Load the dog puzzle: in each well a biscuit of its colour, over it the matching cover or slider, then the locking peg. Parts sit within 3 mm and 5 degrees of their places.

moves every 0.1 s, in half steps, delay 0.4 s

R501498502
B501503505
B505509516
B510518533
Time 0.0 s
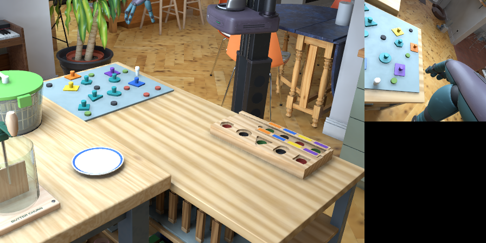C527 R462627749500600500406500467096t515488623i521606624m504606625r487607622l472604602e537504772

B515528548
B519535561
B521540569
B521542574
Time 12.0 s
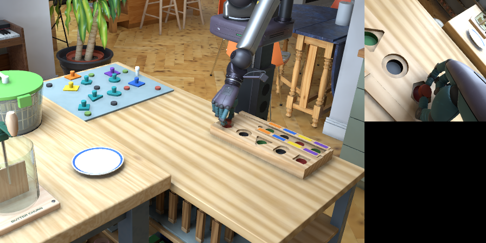C527 R549677595500600500449501414011t517529606i518564607m506544564r490542557l478541552e594548649

hold
Rt500501499i500498499
Rt501500500i500499500
Rt500498500i500502500
Rt500495502i500504500
Rt498491500i499508500m500499503r500500502l500500502
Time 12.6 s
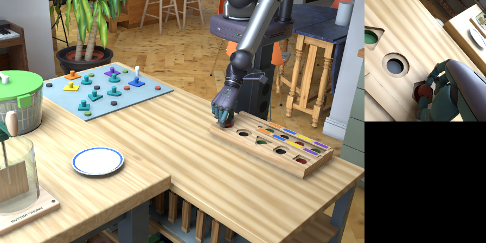C527 R549678595500600500449501414011t517529606i518564607m506544564r490542557l478541552e594550648

Ri499508500m500499506l501498503
Rt499496499i499505500m500499507r501497504l500499503
Rm500500506r501497504l501498504
R497486505t501501500m500500504r500498504l501498503
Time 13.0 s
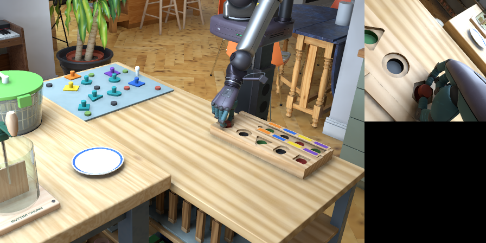C527 R549678595500600500449501414014t517527607i518567608m506544564r490542557l478541552e594550648

R491466506498502501500m500500503l501499503
R469454517498506501500r500500502
R437454534500512500500r500500502
R405466548500518500500l500500501
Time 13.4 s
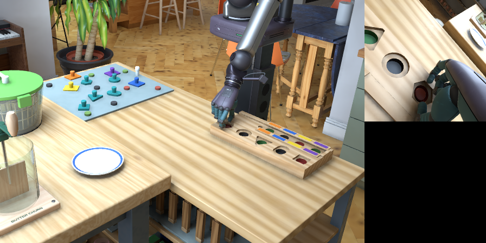C527 R549678595500600500449501414024t516520607i517574608m506543571r490540561l478540555e594550648

R383480558500522500500r500501501l500500501
R372490563500524500500r500501501l500500501
R368496564500524500500
R369498566500526500500e414500494
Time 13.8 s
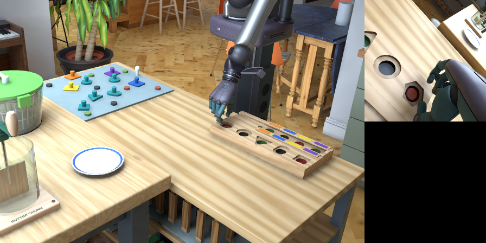C527 R545673597500600500447500415023t517520607i517574608m506543574r490539564l479539558e591545650

R369498566500526500500e414504496
R369498566500526500500
R366498565500524500500
R366498565500524500500
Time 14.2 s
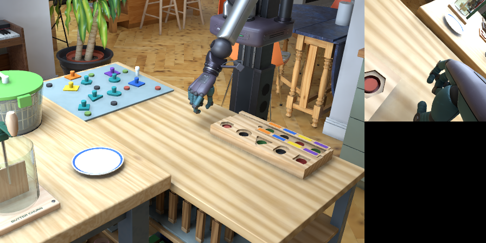C527 R525670606500600500436500423023t517521607i517574608m506543574r490540566l479539559e577541649

R366498565499524502500
R369498566499526502500
R369498566501526502500
R369498566500526500500
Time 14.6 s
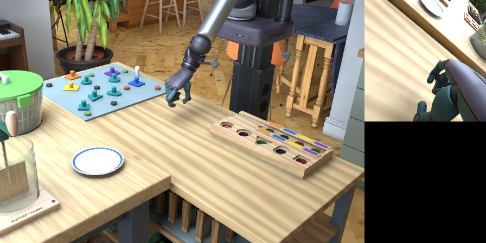C527 R504670616500600500426500433023t517521607i517574608m506543574r490540566l479539559e562541649

R366498565500524500500
R366500565498524501500
R366500565500526500500
R374510563500524500500
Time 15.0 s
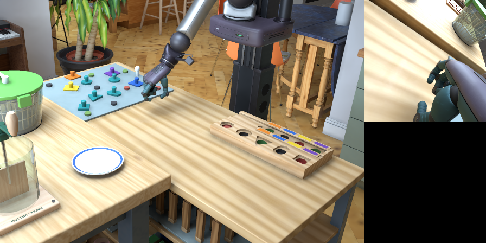C527 R482670626500600500417500444023t517521607i517574608m506543574r490540566l479539559e546542652

R383522558500522500500
R407538548501518502500
R440548531
R471544516
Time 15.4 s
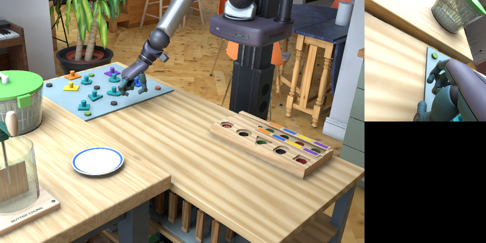C527 R460670636500600500410500456023t517521607i517574608m506543574r490540566l479539559e529543660

R489528507
hold
R501502502
hold
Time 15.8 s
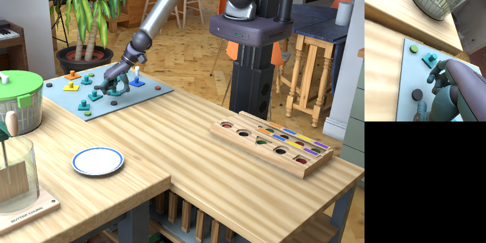C527 R444676644500600500406500466023t517521607i517574608m506543574r490540566l479539559e516550665

hold
hold
R502516501498502499500t500505500i500495500
R502532501
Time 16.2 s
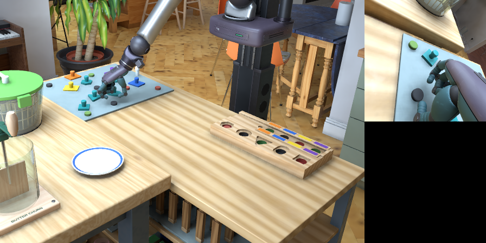C527 R442679645499600500406500466023t517521607i517574608m506543574r490540566l479539559e515554664

R502542501i500495500e497540482
R501536502i501495500
R502522499i501495500
R501510502t501501500i501495500
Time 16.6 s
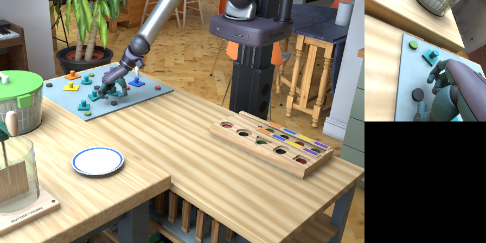C527 R442680645499600500406500466022t517521607i517573608m506543574r490540566l479539559e515554664

Rt501503499i501495500
Rt501502500i499500500
Rt500501499i500499499
Rt500503499i500497499m500500497r500500497l501500498
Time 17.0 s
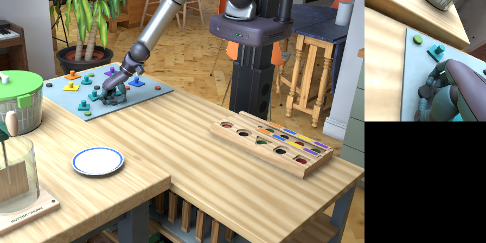C527 R443686645500600499406500467014t517526607i518566608m506543574r490540566l479539559e514560661

Rt500502499
Rt500503499i501496499m500500497r500500497l501500497
Ri501496499m500500497r500500497l501500497
hold
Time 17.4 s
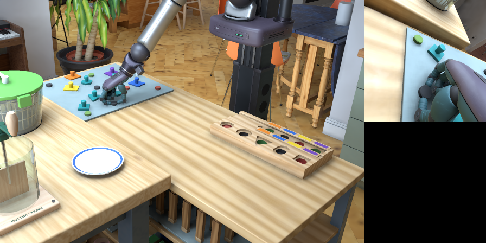C527 R443686645500600499406500467012t517527606i518564607m506543574r490540566l479539559e514560661

R502490501m500500497r500500497l500500498
R504468501
R515440496500498500500m500500497r500501498l500501498
R533416485500494500500
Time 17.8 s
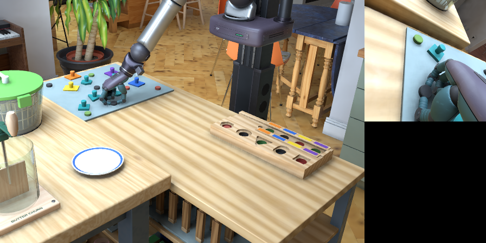C527 R442686645500600499406500467010t517528606i518564607m506543570r490540562l479539556e514560661

R562416469500488500500
R591434453500482500500i500495498m500501498r499501498l500501499
R613460443502478499500
R624480436500478500500
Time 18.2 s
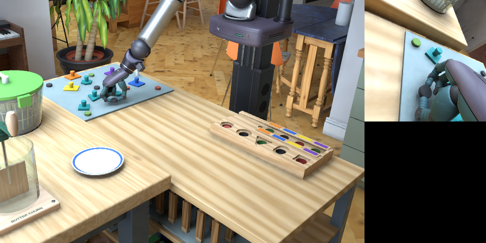C527 R444681644500600499406500467010t517528606i518564608m506543567r491540559l479539554e515556662

R628492435499476498500
R629498434499476498500
R629500434500476500500e601496459
R629500434500476500500e606500461
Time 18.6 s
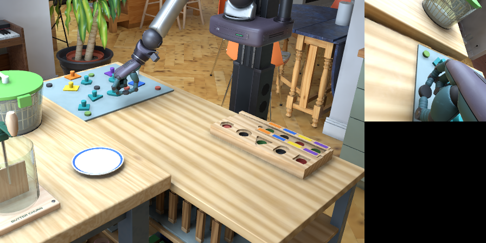C527 R458671637500600500409500458011t517528606i518564607m506544565r490541558l479541553e525545661

R629498434500476500500e605500468
R628498437499476498500e600500478
R627498435499476498500e597498482
R627500435500476500500e596500487
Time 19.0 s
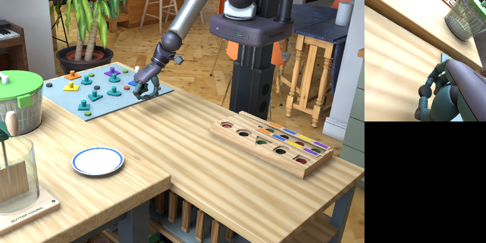C527 R479670626500600500416500446011t518528606i518564607m506544564r490541558l479541552e541542654

R629498434500476500500e593502492
R629500434500476500500
R630498436500476500500
R627498435500476500500
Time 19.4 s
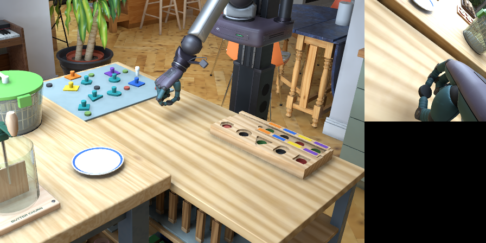C527 R500670615501600500424500435011t518528606i518564607m506544564r490541558l479541552e558542649

R627498435500474500500
R627498435499474498500t499501499i501495498r500501500
R629500434499476498500
R629500434499476498500
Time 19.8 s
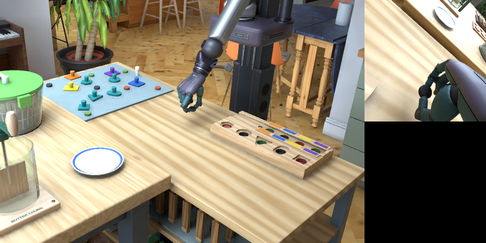C527 R521670603500600500433500426011t518528606i518564607m506544564r490541558l479541552e574543648

R624504438498476501500
R616510444498478501500
R593520454498482501500
R564530468500488500500
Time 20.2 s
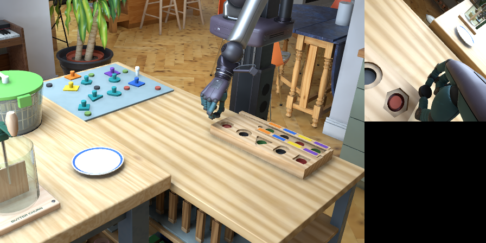C527 R541670592501600500444501417011t517528606i518564607m506544564r490542558l479541552e585543649

R535532484
hold
hold
hold
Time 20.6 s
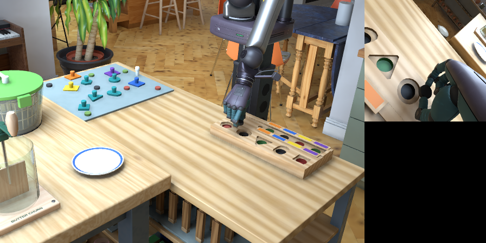C527 R560673583500600500455500411011t517528606i518564607m506544564r490542558l479541552e595547650

hold
R501504502
R500510500
R500512500
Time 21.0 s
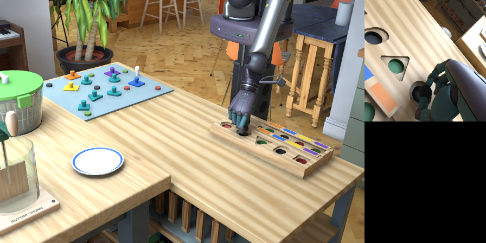C527 R562676581500600500456500410011t517528606i518564607m506544564r490542558l479541552e598551649

R500510500
hold
hold
hold
Rt499501500i501496499
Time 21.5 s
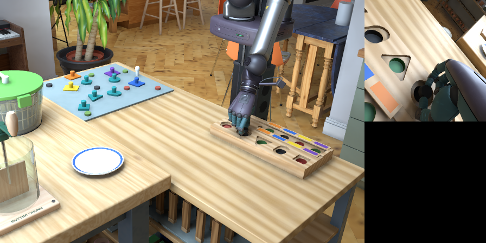C527 R562678581500600500456500410011t517528606i518564607m506544564r490542558l479541552e598552648

Ri500499500
R499498504t500499500i500501500
Rt500497500i499503500
Rt500494499i500505499
Rt500491501i499509499m500499504r500498503l500499502
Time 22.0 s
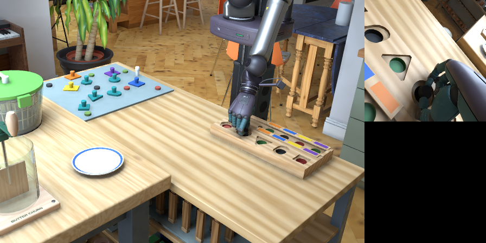C527 R562678581501600500456500410011t517528606i518564608m506544564r490542558l479541552e598553648

Rt500494500i499507500m500500506r500497504
Rt500498500i499504500m500500506r500499506l500499505
R499494502m500500506
R495476503r500501503l501499504
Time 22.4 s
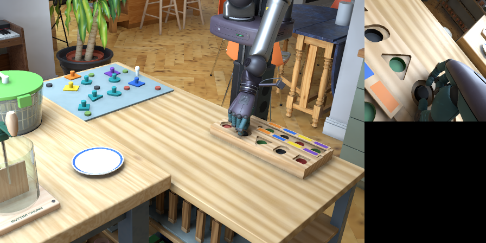C527 R562678581501600500456500410017t517524606i517568607m506544564r490542558l479541552e598553648

R483458507m500500503r500500502l500500502
R448452516500502500500r500500502
R412458528500506500500l500500501
R377474537500508500500
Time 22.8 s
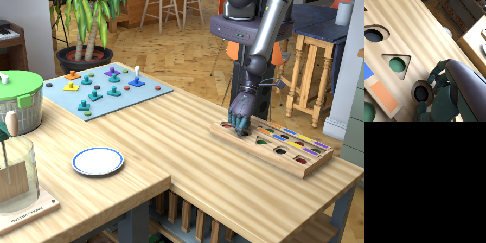C527 R562678581500600500456500410023t517520606i516574607m506544572r490540564l478539557e598553648

R362484541500508500500e398476492
R356494543500506500500
R354496543500506500500
R354498543500508500500
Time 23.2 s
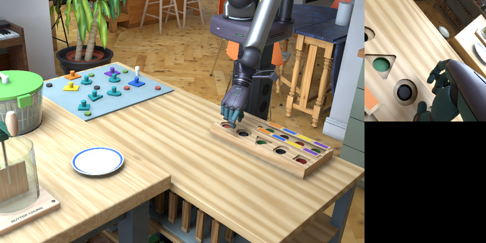C527 R554671584500600500455500411023t517520606i516574607m506544574r490540566l478539559e592546649

R354498543500508500500
R354498543498508501500
R354498543498508501500
R354498543500508500500
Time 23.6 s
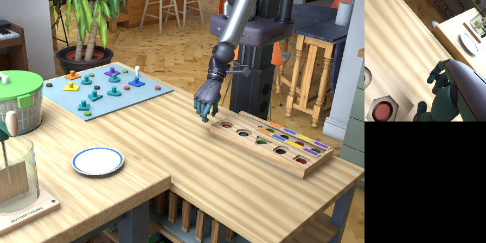C527 R530670590500600500451500413023t517520606i516574607m506544574r490540566l478539559e574543648

R356498543500508500500
R354498543500508500500
R354498543498508501500
R354498543500508500500
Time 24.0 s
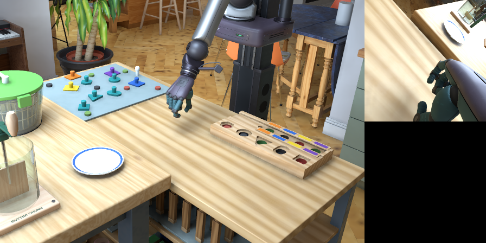C527 R507670596500600500447500415023t517520606i516574607m506544574r490540566l478539559e553542650

R354498543500506500500
R354498543500506500500
R354496541498508501500
R352496544498508501500
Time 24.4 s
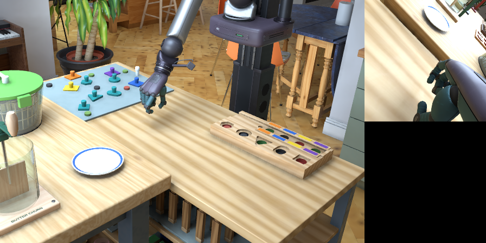C527 R483670603500600500444500417023t517520606i516574607m506544574r490540566l478539559e531543659

R352496544498508501500e381590642
R352498544498508501500e400604630
R354500543498508501500e423612607
R364514541498508501500e446618577
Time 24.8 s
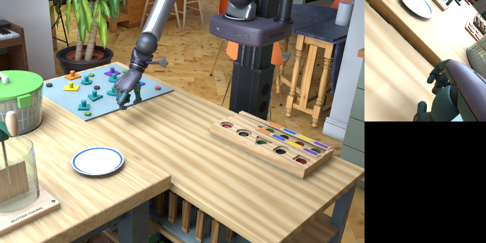C527 R459671609500600500441501419023t517520606i516574607m506544574r490540566l478539559e507548676

R379528536498508501500e464616545
R414546527e480604518
R451550517e490580501
R481538507e497550495
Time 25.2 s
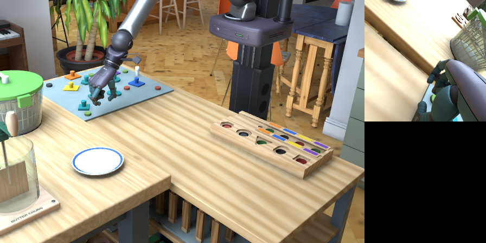C527 R435671616500600500437500422023t517520606i516574607m506544574r490540566l478539559e489564697

R495520503501500502500e499526496
hold
hold
R502500501
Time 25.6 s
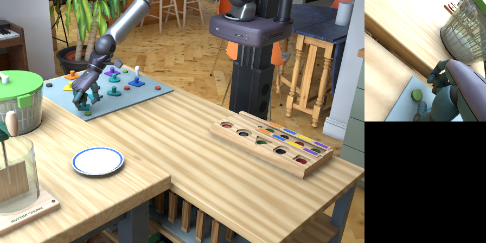C527 R421678620501600500435500424023t517520606i516574607m506544574r490540566l478539559e485581703

hold
R504506499t500505500i500495500
R504522499
R504534499
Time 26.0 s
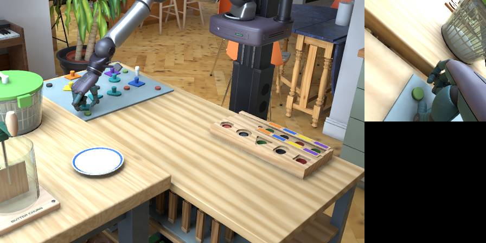C527 R421680620500600500435500424023t517520606i516574607m506544574r490540566l478539559e485583703

R504538499t500502500i500495500
R502530499
Rt500497500i501495500
R502506501t500496500i501495500
hold
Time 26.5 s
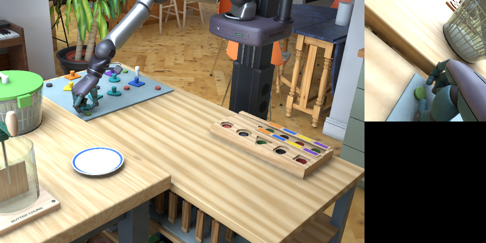C527 R421682620500600500435500424017t517525606i517569607m506544574r490540566l478539559e485586702

Ri500496500
Ri500496500
hold
Ri500501500
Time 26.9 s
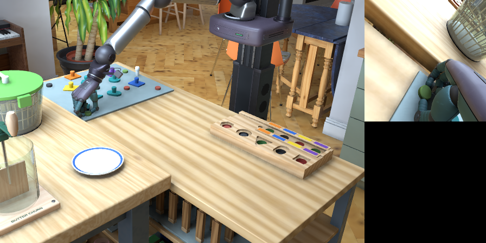C527 R421686619500600500435500424015t517523606i518564607m506544574r490540566l478539559e485589701

Rt500503500i500499500m500500499r500500499l501500499
Rt500505499i500498499m500500497r500500497l501500497
Rt500504499
Rt501503499i501496499m500500497r500500497
Rm500500497r500500497l500500498
Rm500500497l501500498
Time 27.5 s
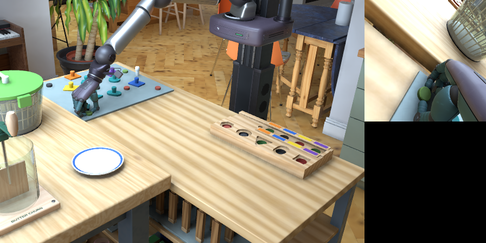C527 R421686619500600500435500424015t517522606i518561607m506544574r490540566l479539559e485589701

hold
Rt499502499m500500497r500500497l500501498
hold
hold
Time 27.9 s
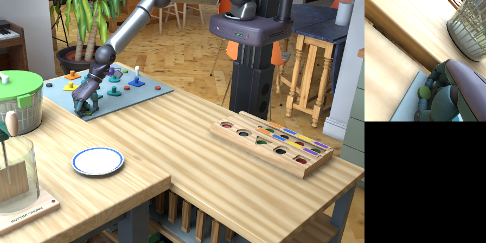C527 R421686620500600500435500424012t517525606i518561607m506544570r490540562l479539556e485589701

R504478501m500501498r500501499l500501499
R508452500
R529422492t500501500l500501499
R556410483500498500500t500499500i500497499m500500501r499501500
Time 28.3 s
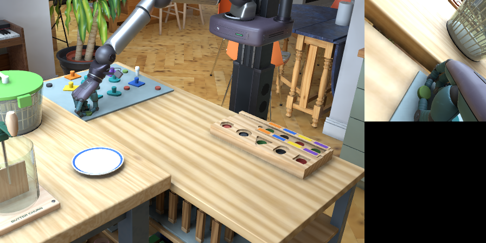C527 R421686620500600500435500424012t517525606i518561607m506544566r490540559l479540553e485589701

R590424472500494500500m500499502r500501501l500500501e520388482
R616448463500492500500t500500499e533392460
R635474456502490499500m500499502r500500502l501499502e547400436
R643488454502492499500e565404410
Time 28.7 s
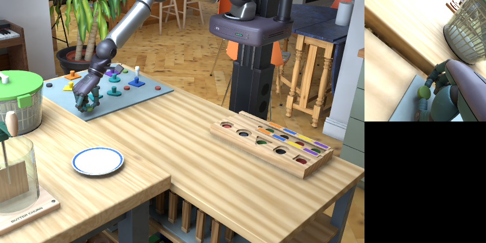C527 R423679619500600500435500424013t517525606i518561608m506545565r490541558l478541553e485583702

R645496455500490500500e584412389
R645498455500492500500e605420373
R643498455499490498500e625432365
R643498455499492498500e639448368
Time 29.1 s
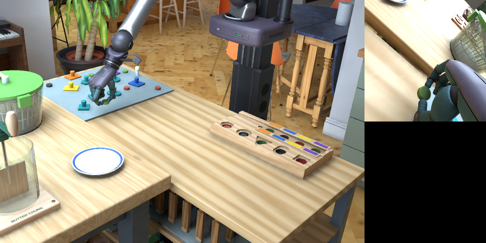C527 R441670612500600500439500421013t517524606i518561608m506544567r490542560l479540554e490564697

R644498457499492498500e644464381
R642498458500492500500
R643496455501492502500
R641496456501492502500
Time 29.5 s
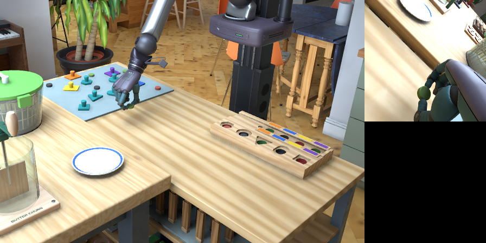C527 R464670605500600500443500418013t517524606i518561608m506544568r490542560l479540555e506550677

R641498454500490500500
R641498456500490500500
R641500456500490500500
R643498455500492500500
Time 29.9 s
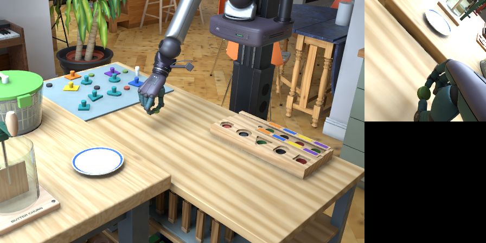C527 R487670597500600500447500415013t517524606i518561608m506544568r490542560l479540555e529544659

R643498455500492500500
R643498455500490500500
R641498456500490500500
R641498454500490500500
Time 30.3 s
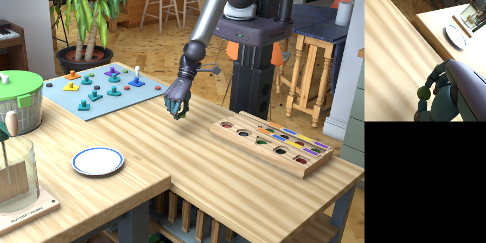C527 R510670589500600500451500413013t517524606i518561608m506544568r490542560l479540555e550543650

R643498454500490500500
R641500456500492500500
R641500456500492500500
R639504456500492500500
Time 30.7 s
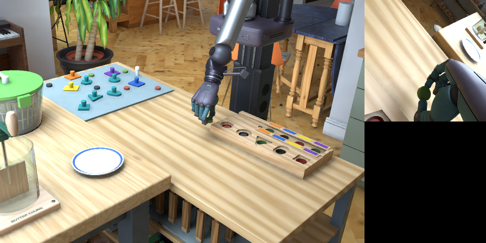C527 R534670582500600500456500410013t517524606i518561608m506544568r490542560l479540555e569544647

R632512459500492500500
R615526465500492500500
R583538476
R548544487
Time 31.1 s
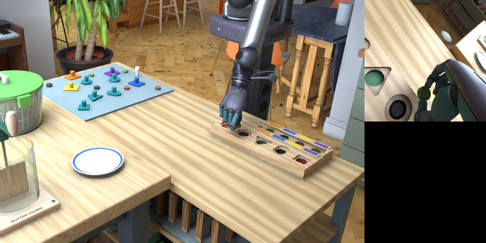C527 R557670574500600500460500408013t517524606i518561608m506544568r490542560l479540555e586547647

R519532495
R506518500
hold
hold
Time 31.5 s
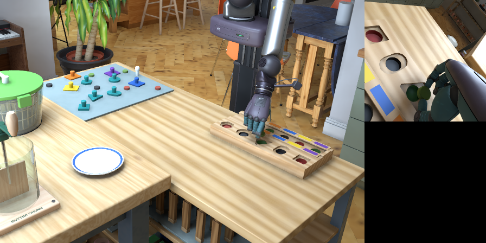C527 R574675568500600501464500407013t517524606i518561608m506544568r490542560l479540555e597553648

hold
R496498501
R494498500
hold
hold
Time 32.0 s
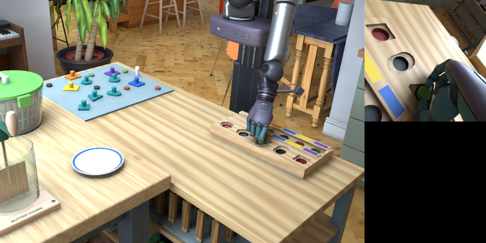C527 R576678567500600500464500407013t517524606i518561608m506544568r490542560l479540555e600557647

hold
hold
Ri500498499
Rt499500500i500499500
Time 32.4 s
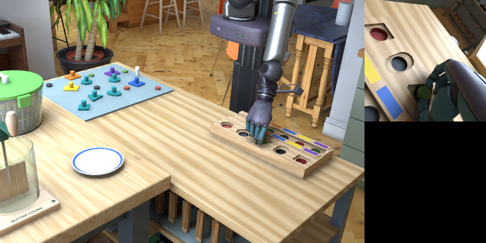C527 R575678567500600500464500407013t517524606i518561608m506544568r490542560l479540555e599557647

Rt500498500i500502500
Rt499495500i499504500
Rt498492501i499513499m500500502r500500501l500500501
Rt499494500m500500504r500499503l500500502
Rt500499500i499508500m500500505r500498503l500500503
Rt501503499m500500504r500499503l500500502
R497486505m500500503r500500502l500500502
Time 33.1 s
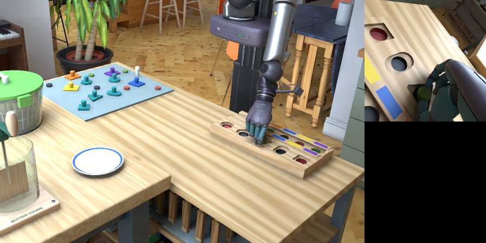C527 R575678567500600500464500407016t517522606i518562608m506544568r490542560l479540555e599557647

R494466508r500500502
R480452526498506501500r500500502
R459452555500516500500l500499501
R437466583500524500500
